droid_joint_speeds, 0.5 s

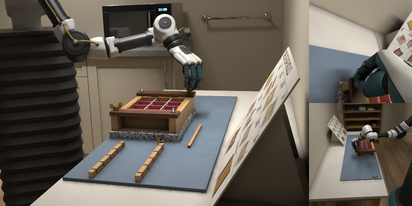R joints 20 24 79 -8 -78 56, 500 -489 109, 0 0 -100, 51 -86 0, 0, tips 14 40 124, 22 51 124, 4 59 124, -13 56 122, -28 54 110. Torso joints 454. Base. Camera 46 -1747 387, 24 94 -24, 97 -26 -4

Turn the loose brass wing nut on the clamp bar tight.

[0.24, -0.13, -0.34, -0.32, -0.25, 0.56, 1.00, 0.000, 0.000, 0.000, 0.001, 0.007, 0.004, 0.000, 0.000, 0.000, 0.000, -0.001, -0.002, 0.000, 0.000, 0.000, 0.000, 0.000, 0.000, 0.000]
